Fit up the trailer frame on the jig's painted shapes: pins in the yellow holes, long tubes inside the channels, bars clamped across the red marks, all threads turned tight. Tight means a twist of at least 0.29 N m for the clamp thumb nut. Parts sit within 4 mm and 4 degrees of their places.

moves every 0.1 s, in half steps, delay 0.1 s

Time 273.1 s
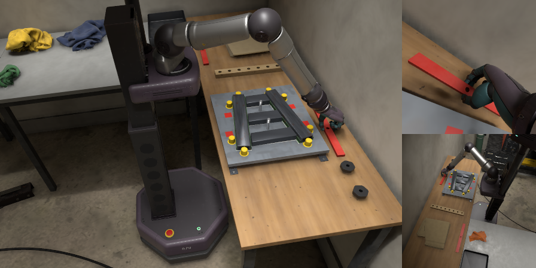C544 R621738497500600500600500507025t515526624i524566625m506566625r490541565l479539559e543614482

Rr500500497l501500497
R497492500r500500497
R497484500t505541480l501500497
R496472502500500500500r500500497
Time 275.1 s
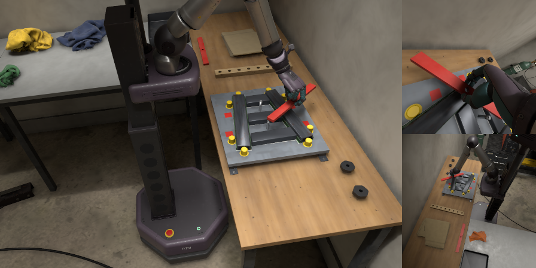C544 R583710511501600500571500430024t516527624i523566626m506565625r490543556l478542550e527578512

R449494517499530502500
R449494517500532500500
R449496517500532500500
R450496516500530500500
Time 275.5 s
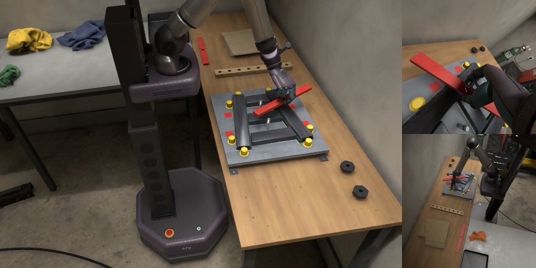C544 R574709514500600500556500417024t516527624i523566626m506565625r490543556l478542550e527577515

R449498517502530501500
R442502519502536501500
R435504521500542500500
R431508523500542500500
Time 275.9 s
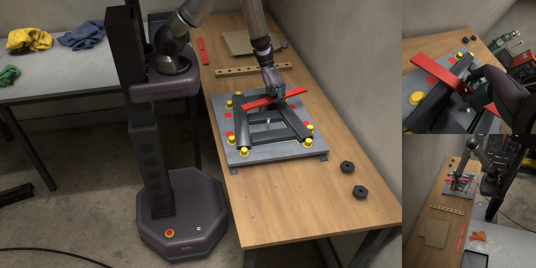C544 R565710517500600500538500408024t516527624i523566626m506565625r490543556l478542550e526577518

R435510521500540500500
R447508516500532500500t502535485
R465504510500522500500
R481500505
